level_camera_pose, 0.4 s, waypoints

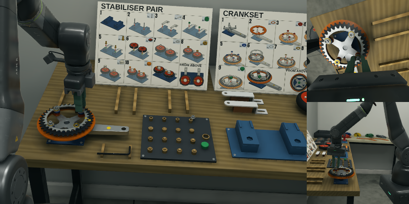R -184 656 903, 0 100 0, 17 0 99, 19. Base. Camera 737, 3 57 82, 100 -5 0
R454664476500600500517500599019 B500500500

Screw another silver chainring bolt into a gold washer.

R454664476500600500435500576019
